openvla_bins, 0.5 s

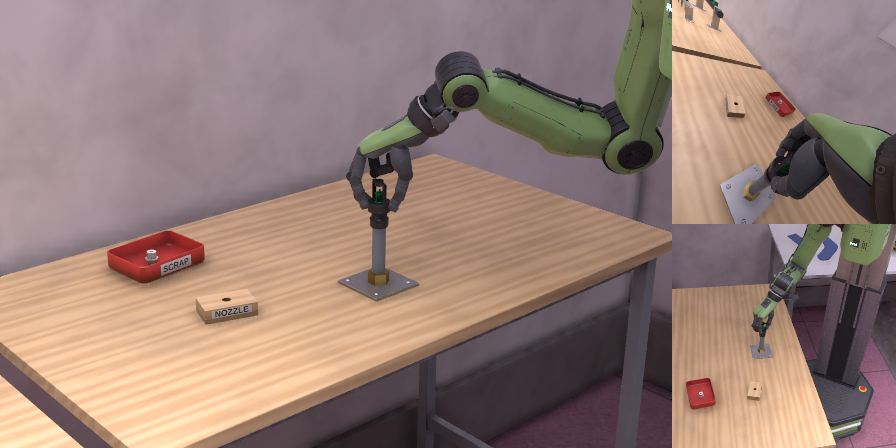R 66 -35 1686, -4 92 38, -94 -17 29, 27, tips 15 25 124, 24 67 125, 6 68 125, -10 42 56. Base. Camera 1528, 0 -93 -37

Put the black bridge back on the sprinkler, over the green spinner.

128 131 129 128 128 128 87 126 113 131 129 137 130 128 135 130 128 128 128 128 128 128
